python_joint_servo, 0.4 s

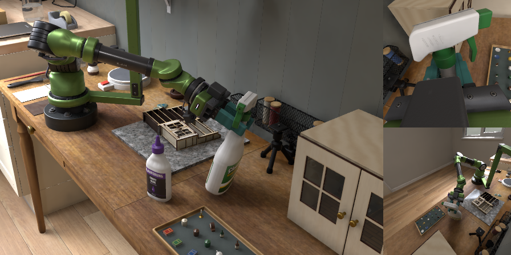R joints -12 60 74 93 -136 31 69, 324 570 203, 32 86 -41, 94 -35 1, 31. Camera 1289 593 712, -87 -13 -48, -15 99 1
arm.servo_j([-0.201, 1.055, 1.286, 1.627, -2.369, 0.536, 1.196])
arm.gripper.move(0.031)

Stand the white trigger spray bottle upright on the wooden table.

arm.servo_j([-0.110, 1.395, 1.530, 1.721, -2.825, 0.716, 1.150])
arm.gripper.move(0.000)
